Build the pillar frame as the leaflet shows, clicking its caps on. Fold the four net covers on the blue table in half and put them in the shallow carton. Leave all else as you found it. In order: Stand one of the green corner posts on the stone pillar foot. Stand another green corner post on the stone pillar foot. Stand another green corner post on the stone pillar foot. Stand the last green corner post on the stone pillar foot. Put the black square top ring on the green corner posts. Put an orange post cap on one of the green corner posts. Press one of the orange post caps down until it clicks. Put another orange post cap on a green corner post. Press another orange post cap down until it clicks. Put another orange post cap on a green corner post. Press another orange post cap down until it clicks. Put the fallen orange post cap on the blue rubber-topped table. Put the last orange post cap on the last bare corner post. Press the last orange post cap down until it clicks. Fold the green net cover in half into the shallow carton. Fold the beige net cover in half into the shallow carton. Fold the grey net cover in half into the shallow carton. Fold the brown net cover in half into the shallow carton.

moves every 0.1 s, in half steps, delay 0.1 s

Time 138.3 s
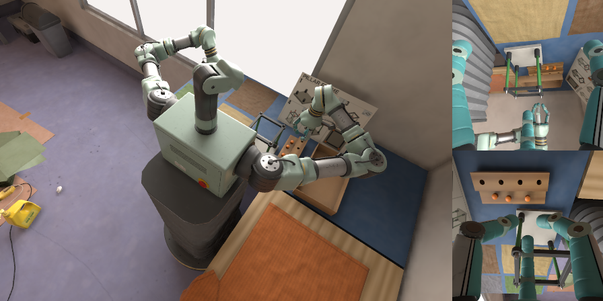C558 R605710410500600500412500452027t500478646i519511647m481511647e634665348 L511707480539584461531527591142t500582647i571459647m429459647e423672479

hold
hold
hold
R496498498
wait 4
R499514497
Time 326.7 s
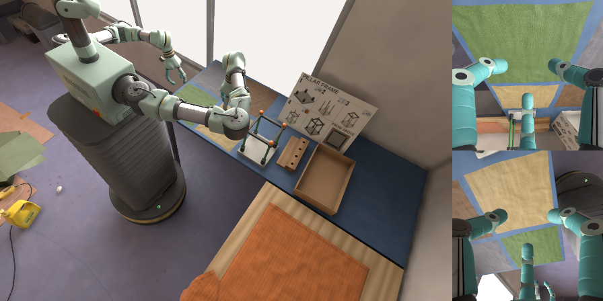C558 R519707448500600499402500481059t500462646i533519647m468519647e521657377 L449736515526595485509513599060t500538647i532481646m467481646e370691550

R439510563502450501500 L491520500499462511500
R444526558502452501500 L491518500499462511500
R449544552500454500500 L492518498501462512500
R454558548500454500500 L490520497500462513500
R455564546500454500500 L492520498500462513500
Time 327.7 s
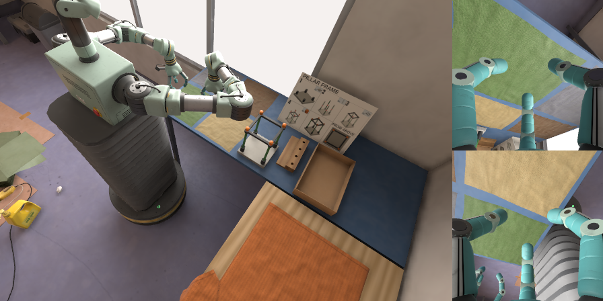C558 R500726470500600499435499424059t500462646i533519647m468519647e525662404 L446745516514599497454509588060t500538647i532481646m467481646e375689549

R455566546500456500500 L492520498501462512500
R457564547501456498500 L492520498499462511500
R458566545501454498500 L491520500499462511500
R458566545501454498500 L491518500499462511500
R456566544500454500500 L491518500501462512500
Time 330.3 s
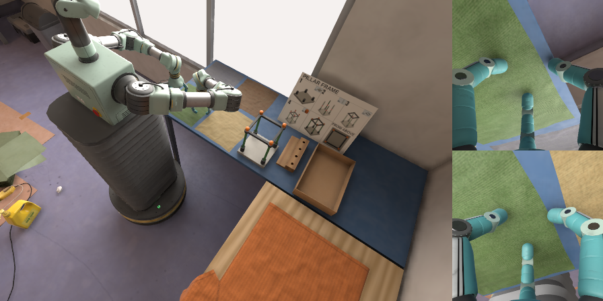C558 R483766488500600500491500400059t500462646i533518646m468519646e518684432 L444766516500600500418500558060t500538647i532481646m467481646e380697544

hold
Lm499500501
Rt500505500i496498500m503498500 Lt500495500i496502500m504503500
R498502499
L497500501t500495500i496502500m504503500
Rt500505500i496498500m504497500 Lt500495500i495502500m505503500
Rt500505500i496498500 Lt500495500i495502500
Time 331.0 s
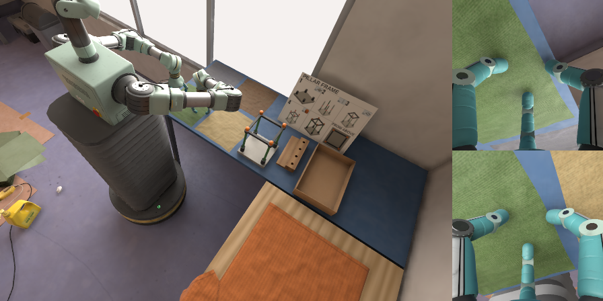C558 R483766489500600500491500400056t500464647i530517646m468519646e518684432 L444766516501600500418501558055t500534647i532482647m468482647e380697544

Rt500506500i496498500m499499500 L496502500t500495500i495503500m505503500
Rt500501499i496498500 Lt500495500i495503500m505503500
Ri496498500 Lt500495500m506503499
R498502495498500499500i496498500 L496502500t500495500i494503499m502501499
R497502496i496498500 Lt500495500i494503499
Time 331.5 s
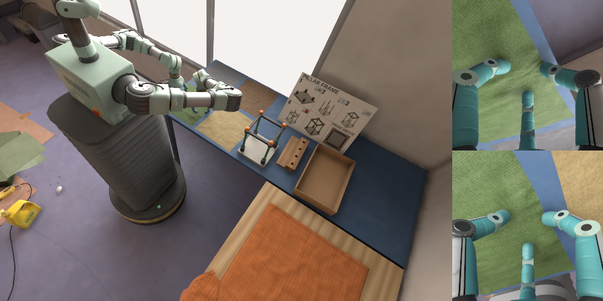C558 R484766489500600500491500400051t500466647i525515646m468519646e519684432 L444765516501600500418501557046t500526647i529483647m471483647e380697544

Ri496498500 Lt500495500i497502499
Rt500499500i496498500 Lt500495500i499501500
Ri495498500 Lt500495500
Lt500495500
Ri495498500 Lt500495500
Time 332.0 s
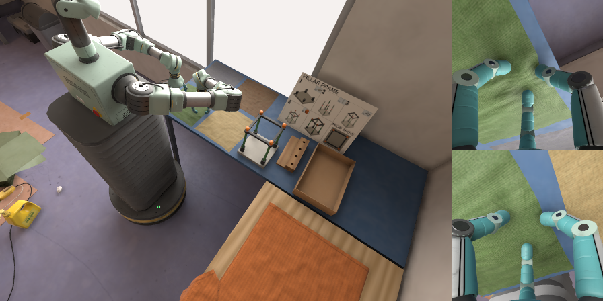C558 R484766488500600500491500400050t500466646i524513647m467518646e518684432 L444766515500600500418500557040t500519647i528483647m472484646e380697544

Ri494497499 Lt500494499
Lt500494499
Ri494497499 Lt500494497i491506497m507504498
Lt500486492i478513490m520512491
Lt500479486i467519482m531518483
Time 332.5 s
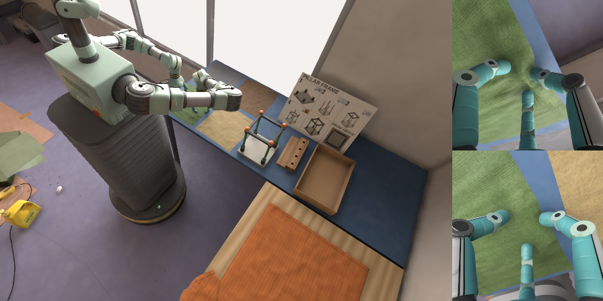C558 R484766488501600500491500400050t500465646i523513647m467518646e518684432 L444766515500600499418500557034t500512646i528483647m473485646e380697544

Ri494497499 Lt500480487i472517482m528516483
Lt500487493i483510490m517510490
Lt500487493
Ri495497499 Lt500508507i508497508m492496508
Ri495497500 Lt500505506i507498507m493497507
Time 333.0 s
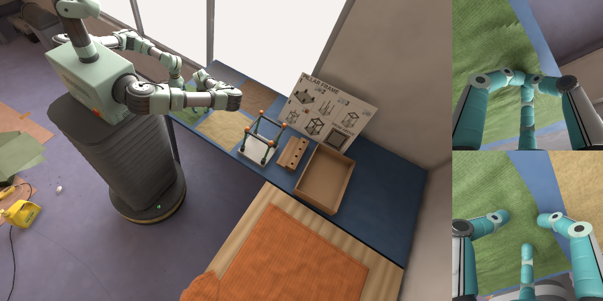C558 R484766488500600500491500400047t500465646i519511647m468518646e518684432 L444766516500600500418500557000t500500641i508494640m491494640e380697544

Lt500501505i505498506m495497506
R498498499i495498500 Lt500496502i499500502m501500502
Ri495497500 Li497501501m503501501
R497498501500500500500i494497499 Li496502500m504502500
Ri494497499 Lt500499500i496503500m505503500
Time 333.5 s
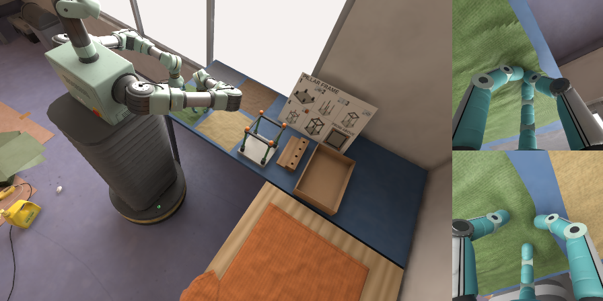C558 R484766488500600500491500400044t500465646i516509647m467518646e519684432 L444765516500600500418500557005t500502647i512492647m487492647e380697544

Ri494497499 Li495503500m505503500
Ri495497500 Li494503499m506504499
Ri496497500 Li493503499m502501499
Ri496497500 Lt500499499i492504498
Ri495497499
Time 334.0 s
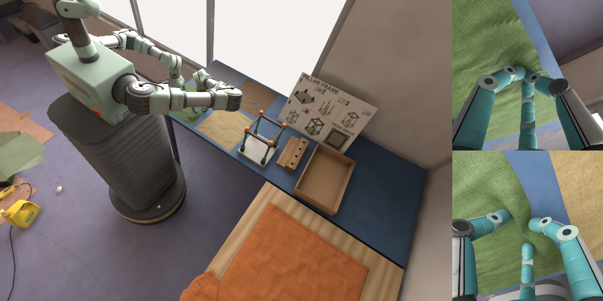C558 R484766489500600500491500400039t500465646i508505647m467519646e518684432 L444765516500600500418500557002t500502648i511495648m489494648e380696544

Ri495497499 Lt500490494i487507492m514507493
Ri495497500 Lt500480487i476514481m525514483
Ri496498500 Lt500472479i467519469m533519471
Rt500502500i497499498m503499500 Lt500473480i468519470m531519472
Rt500513497i485492489m517491495 Li468519471m530519473
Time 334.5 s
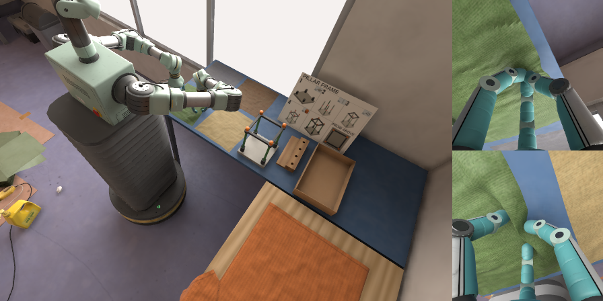C558 R484766488500600500491500400034t500465646i503501647m467519646e518684432 L444766515500600500418500558000t500501646i507495647m493494646e380697544

Rt500523492i476486478m529484488
Rt500526489i474485474m532482483
Rt500519491i481489482m523487487
Rt500513495i488494490m517491491
Rt500512495i489495492
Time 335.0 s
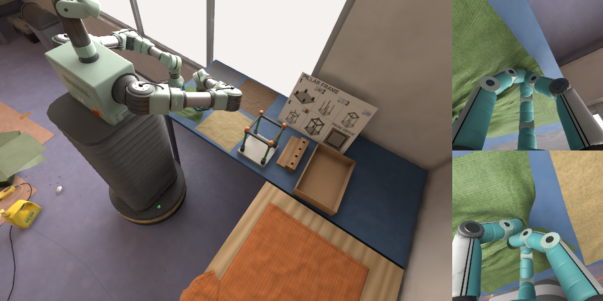C558 R484766489500600500491500400016t500485640i484490632m487505639e518684432 L444766515500600500418500558000t500501646i507495647m493494646e380697544

Rt500513494m519492490
Rt500516492i490496490m523490488
Rt500517492m524490487
Rt500518491m524489486
Ri490495489m525489485
Rt500517490
Rt500517490i490494488
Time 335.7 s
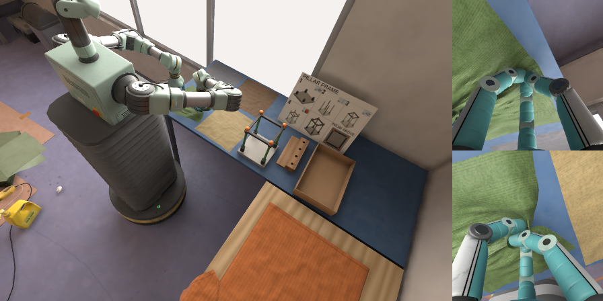C558 R484765489500600500491500400013t500489643i483490634m487505641e518684432 L444766515500600500418500558000t500501646i507494647m493494646e380697544

Lt500474481i469519472m529519474
L496492503t500487490i480513483m518513484
Rm525487484 L496482503t500514499i504499496m495499497
L497472501t500532501i522489500m478489501
L498468499t500532501i523487501m477487502
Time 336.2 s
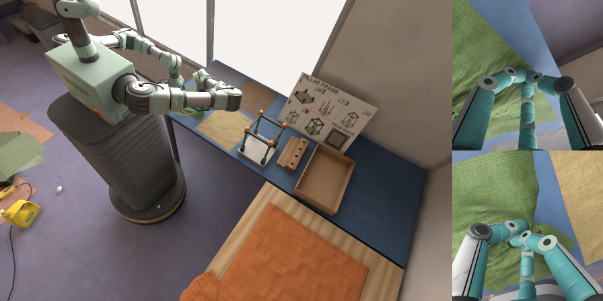C558 R484766489500600500491500400012t500490643i483491635m488506642e518684432 L444764516500600500418500557002t500507645i509495644m491495644e380696544

hold
L498486499
L498494499
hold
hold
Rt500516490m523487484
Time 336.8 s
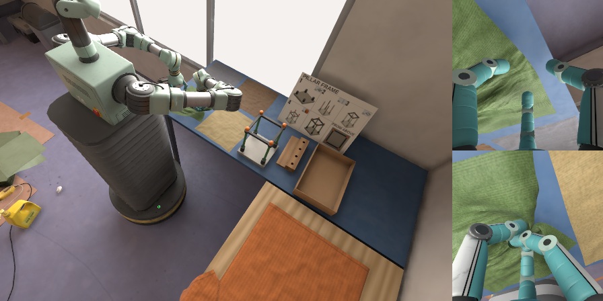C558 R484766489500600500491500400012t500490643i483492635m489506642e519684432 L444761516500600500418500557055t500535646i531482647m470482647e381693546

Rt500504496i505501500m512493493
Rt500481503i535519512m489507503
Rt500464504i553529513m472516504
Rt500463503i554531513m467518504
Rt500475501i547527501
Rt500487500i535521496
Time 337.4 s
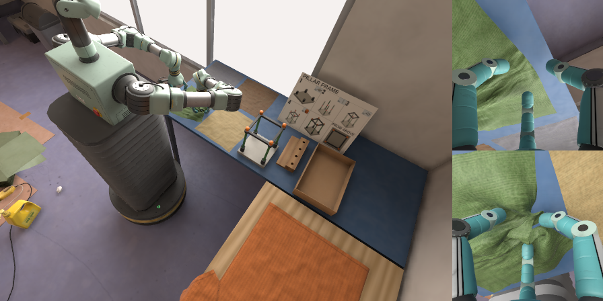C558 R484766489500600500491500400063t500456647i528516647m464521647e519684432 L444761516500600500418500557055t500535646i531482647m469482647e381693545

Rt500498500i520511497m493504500
Rt500502500i499499501
R496498498t500503500i490494503m496502500
Rt500502500i489494502
Rm498501500
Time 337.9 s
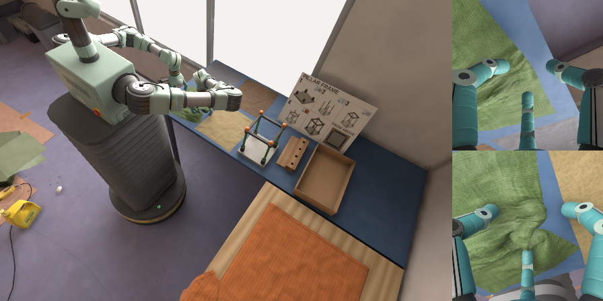C558 R484766489500600500491500400086t500451647i547527646m456525646e519684432 L444761516500600500418500557055t500535646i531482647m469482647e381693545

Ri495497500m499500500
hold
Ri496498500m501500500
hold
Ri496498500m501499500
Ri496498501m502499501
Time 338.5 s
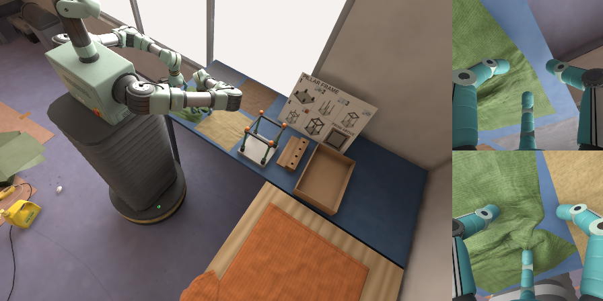C558 R484766488500600500491500400082t500452647i542524646m456525646e518684432 L444761516500600500418500557055t500535646i531482647m469482647e381693545

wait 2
Rm503498500
R496500498
hold
R494500499
R494502499m502499499
R492502498i496499499
hold
Rm499500500
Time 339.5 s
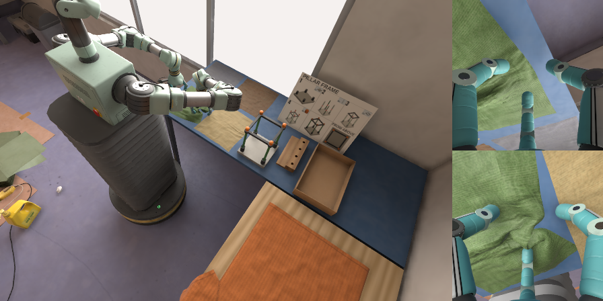C558 R484766488501600500491500400080t500452647i543524647m459523646e518684432 L444761516500600500418500557055t500535646i531482647m469482647e381693545

R492502498i495499500m499501501
Rm498501501
R492502498
R493502496
Ri495500500m496502501
R491504495
Rm495502501
R491504495i495500500m494503501
R491504495m493503501
Rm492503501
R490504497
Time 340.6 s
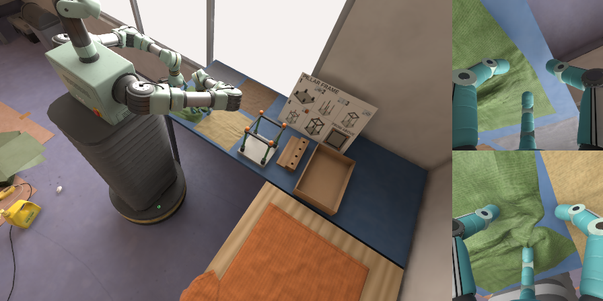C558 R483766488500600500491500400078t500452647i542523646m462523646e518684432 L444761516500600500418500557055t500535646i531482647m469482647e381693545

Rm491504501
Ri495501500m490504500
hold
Rm490504500
R493504496
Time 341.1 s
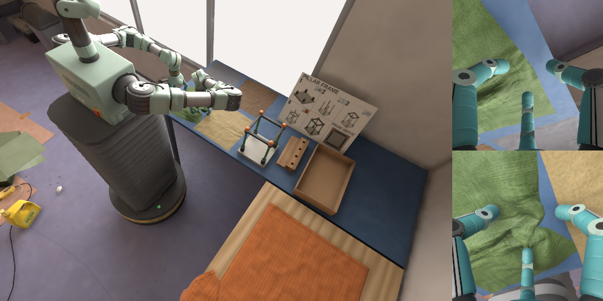C558 R482766488501600500491500400081t500452647i542524646m458524646e518684433 L444761516500600500418500557055t500535646i531482647m469482647e381693545

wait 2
Rm495502501
R495504497498500499500t500491500i504506500m487507500 L496496500
R496502498495500493500t500483500i513512501m477513499 L492494502
R496502498492500489500t500476500i524517499m467519496 L490494506
R496500495490500485500t500478500i530517497m458524490 L489492508
R495502493491500486500t500486500i519508498m462521488 L487492507
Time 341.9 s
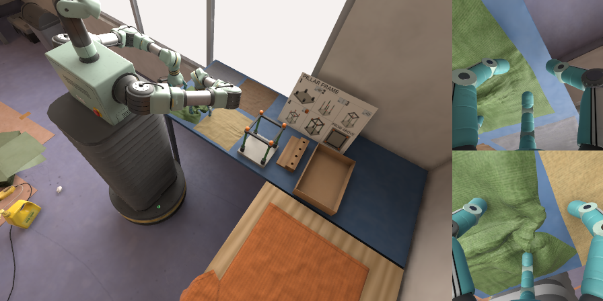C558 R483765489504600497492497400121t500431647i558537647m441534648e518683435 L443761516500600500418500557055t500535646i531482647m469482647e380693546

R497500496t500487499i508502500m482510492 L488492505
R501502498t500490498i500498501m504498503 L491494504
R503502499t500491497m514492508
R504502500t500493497m514492508
R505500498m509495504 L497498501
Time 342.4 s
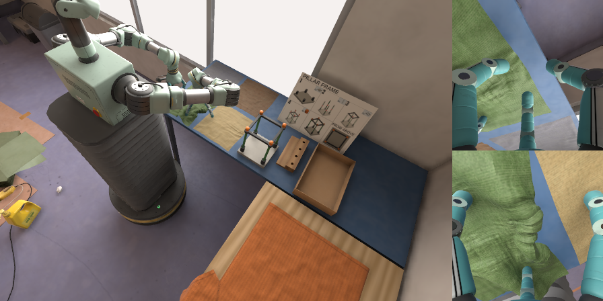C558 R483765488509599495492496400142t500418646i571542646m422544644e517682438 L442760517500600500418500557055t500535646i531482647m469482647e379692547

Rt500498499m506497503
R504498497t500499500m507497503
R504500497t500501501m507497503
R505500496m508497503
R505500496t500502501
R506500494t500503501m507497503
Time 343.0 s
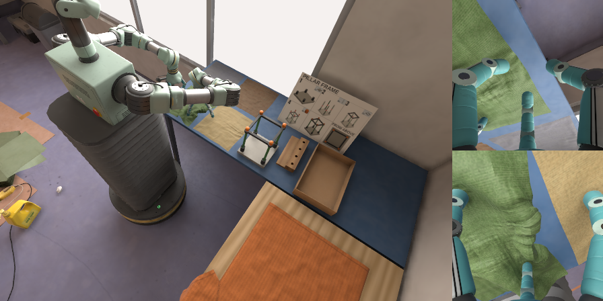C558 R483765487508599494492495400142t500415645i571541646m426542645e517682437 L442760518500600500418500557055t500535646i531482647m469482647e378692547

Rt500503502m507497503
R505500496t500503502
R505500496t500504502m508498503
R507500495
Rt500504501
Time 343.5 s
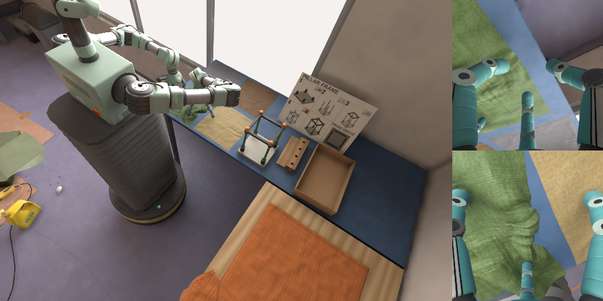C558 R484765487508600494492495400142t500416646i571541646m428541646e517682436 L442760518500600500418500557055t500535646i531482647m469482647e378692547

R506500494t500504501
R506500494
hold
R506500494
hold
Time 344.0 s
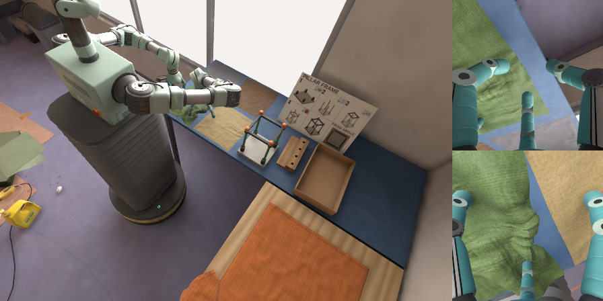C558 R485765486508600494491495400142t500418647i571541646m430540647e518682436 L442760518500600500418500557055t500535646i531482647m469482647e378692547

R505500496
hold
Rm505500502
hold
Rt500501500
R502502496
Rm504500501
Rm503500501
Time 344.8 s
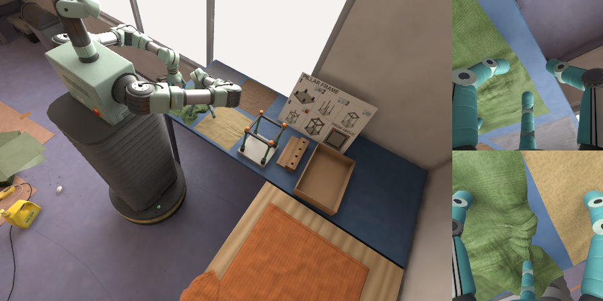C558 R485765486508600494491495401142t500419647i571541646m430541647e518681435 L442760518500600500418500557055t500535646i531482647m469482647e378692547

R502498496
R502488496t500500501
R501476498
R500466500m501500500
R498462499t500499499m497500499
R496470498
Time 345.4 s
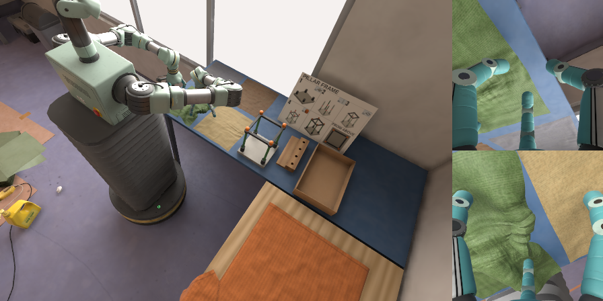C558 R486762486509599494491495401142t500419647i571541646m433541648e518680435 L442760518500600500418500557055t500535646i531482647m469482647e378692547

hold
hold
hold
R498498499
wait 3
R498498499
hold
hold
Rt500509500i493495500m506496499 L499498497t500497500i496502499m504503499
R496498500t500513500i490494500m510494499 L503498495t500486496i482510493m518511493
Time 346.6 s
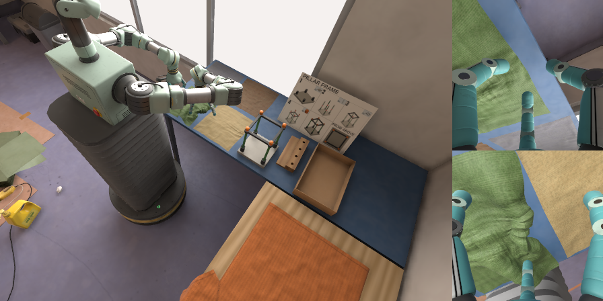C558 R486759486509599494491495401142t500418646i571541646m430541647e519678435 L442760518500600500418500557055t500535646i531482647m469482647e378692547

R493498501501500503500t500512500i490494500 L505498491t500496500i495503499m505503499
R490500502503500504500t500508500i491495500m509495500 L507498490t500486495i483510493m517510493
R487500502504500505500t500506500i490494500m510494500 L508498489t500505502i508496503m492495503
R487500502t500505500i490494500m511494500 L509500487t500506502
R487498502503500504500t500505500i490494500m510494500 L509500487
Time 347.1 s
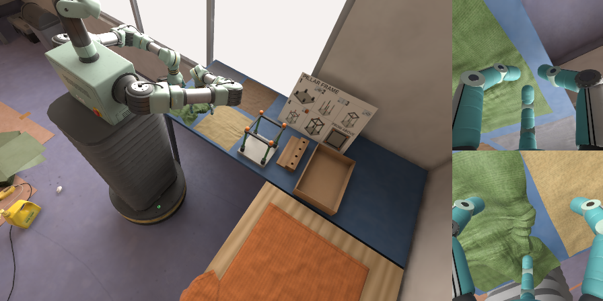C558 R485759486507600495491496400115t500434647i556532647m444532647e519678434 L443760516500600500418500557025t500523644i516491642m484491642e380692546

R487498502503500504500t500507500i490494500m510494500 L509500487i505497502
R486498504502500505500t500508500i490494500m510494500 L509500487
R488498505504500505500t500508500i490494500m510494500 L509500487
R488498505504500505500t500508500i490494500m510494500 L509500487
R489498503504500505500t500509500i489494500m510494500 L508500489
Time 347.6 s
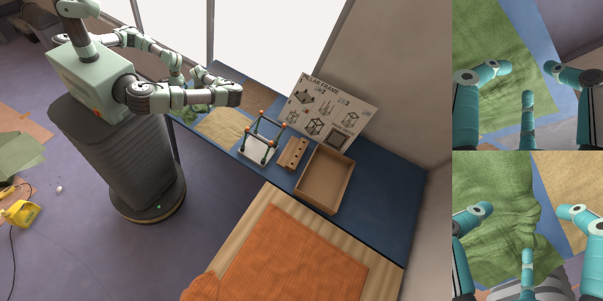C558 R483760487504600497491497400084t500444647i541524647m459524647e519680434 L445760514500600500418500558048t500532647i528484647m473484646e383693545

R487498502t500509500i489494500m510494500 L509500487
R487498502503500504500t500511500i495497500m505498500 L508500489
R487498502t500512500i496498500m505498500 L508498489
R490498502503500504500t500512500 L505498491
Rt500505499i491495498m509495498
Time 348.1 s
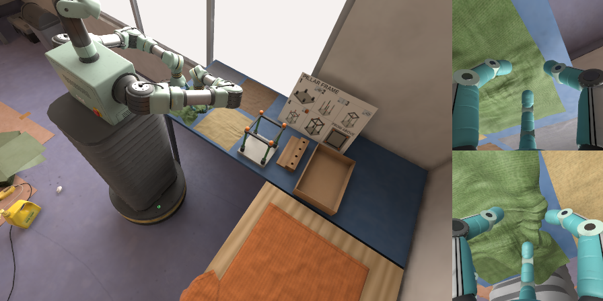C558 R481760488501600499491499400057t500459647i530517647m470517647e519681433 L448761511500600500418500557048t500532647i528484647m472484646e386693543

Rt500518494i475485489m525485489
Rt500506499i494497498m505496498
Rt500500501i507504502m492504502
Rt500493503
hold
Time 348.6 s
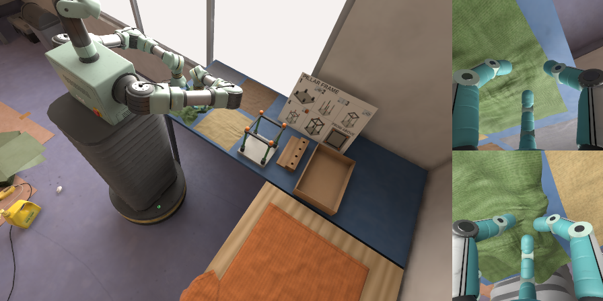C558 R480760488500600500491500400030t500472645i518511644m482510644e519681433 L448761511500600500418500557048t500532647i528484647m472484646e386693543

Ri504502501
hold
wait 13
R495506502 L499504497
R490514502 L502510496
R486522504 L504514493
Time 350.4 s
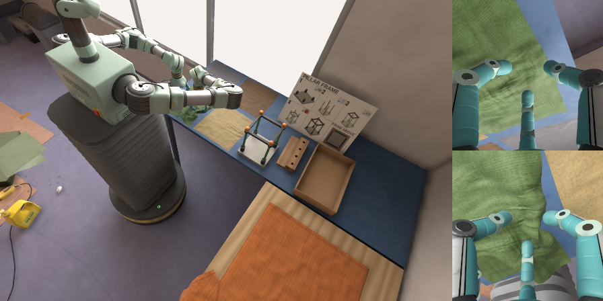C558 R480760488500600500491500400047t500468647i527516647m472516646e519681433 L448761511500600500418500557048t500532647i528484647m472484646e386693543

R486522504 L504514493
R489518503 L503512495
R493514501 L499512497
R496512500 L498512499
R496510498 L496510500
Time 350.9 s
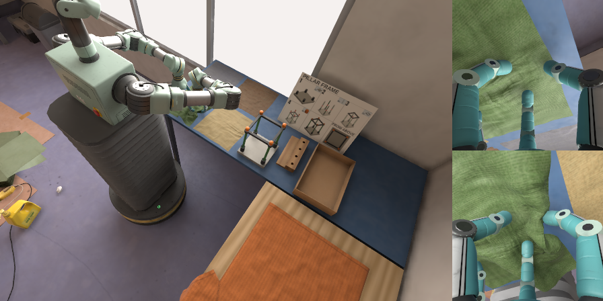C558 R478765489500600500491500400047t500468647i527516647m472516646e517684435 L449764510500600500418500557048t500532647i528484647m472484646e387695541

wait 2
R498502499
hold
Ri501501501
hold
Rt500505500i497498500m504498500 L498502499t500495500i496503500m504502500
hold
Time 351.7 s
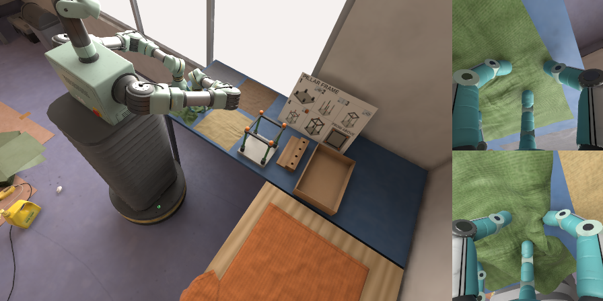C558 R478766489500600500491500400047t500468646i527516646m472516646e517685435 L449766510500600500418500557048t500532647i528484647m472484646e387696541

Rt500505500i496498500 Lt500495500
Rt500505500m504498500 L497502501t500494500i495503500m504502501
Rt500505500m504498500 Lt500494499m504502500
Rt500505500i500501500m504498500 Lt500493499i499500499m504503500
Rt500505500m505498500 Lt500494499m505503499
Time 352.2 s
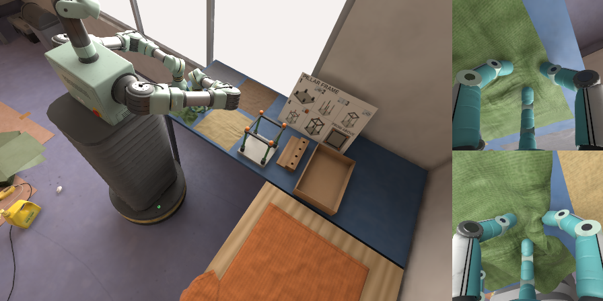C558 R478766489500600500491500400039t500476647i527515647m475514647e517685435 L449765509500600500418500557038t500526647i526485647m478487647e387696541

Rt500505500 Lt500495500m504503500
Rt500505500m501500500 Lt500495500m504503500
Rt500505500 Lt500495500m504503500
Rt500505500 Lt500495500i501500501m505504500
Rt500505500i500500501 Lt500495500m500502500
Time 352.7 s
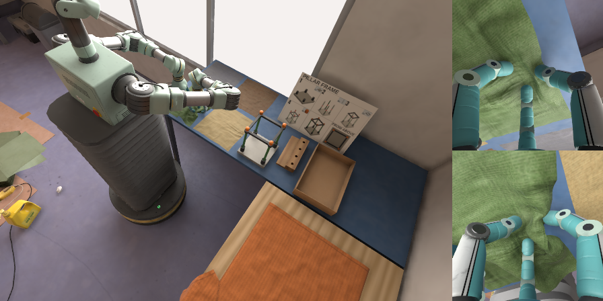C558 R478766489500600500492500400035t500483647i527516646m476515647e517685435 L450765510500600500418500557031t500519647i526485646m481488647e387696541

Rt500506499 Lt500495500m500502499
Rt500504498i496497499m504496498 Lt500494500
Rt500507497i492494497m509494497 Lt500494500
Rt500506497i490494497m510494496 Lt500498499i498502499m502501499
Rt500504498 Lt500495497i493505498m506504498
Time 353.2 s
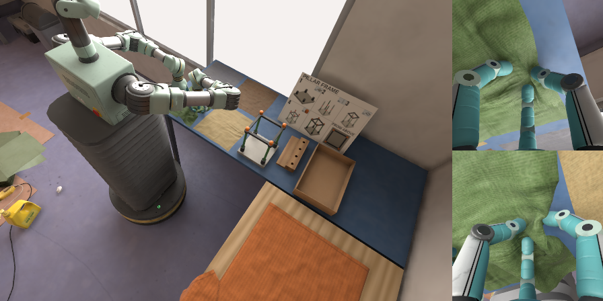C558 R478766489500600500491500400024t500490645i524514646m481511645e517685435 L449765510500600500418500557027t500513648i527484647m482490646e387696541

Rt500503499m505497499 Lt500492496i489507496m510506496
Ri496498499
Lm505503498
Rt500502500i497498500m502499500 Lt500497499m503502499
Lt500497499
Rt500503499m502499499 Li499500500
